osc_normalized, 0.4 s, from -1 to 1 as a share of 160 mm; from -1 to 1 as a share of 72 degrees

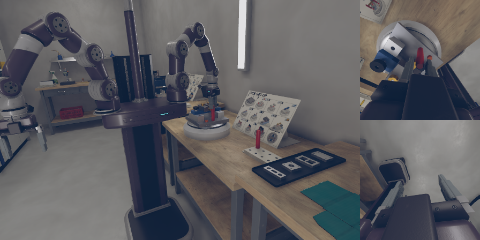R 268 -479 255, 0 0 -100, 0 -100 0, 94. L -44 472 209, -1 1 -100, 49 -87 -1, 32. Base. Camera 1073 -214 537, -89 35 -30, 39 92 -6

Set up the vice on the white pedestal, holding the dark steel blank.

[0.000, 0.000, 0.000, 0.000, 0.000, 0.000, -1.00, 0.104, 0.022, 0.312, -0.001, -0.003, -0.024, 0.19, 0.000, 0.000, 0.000]
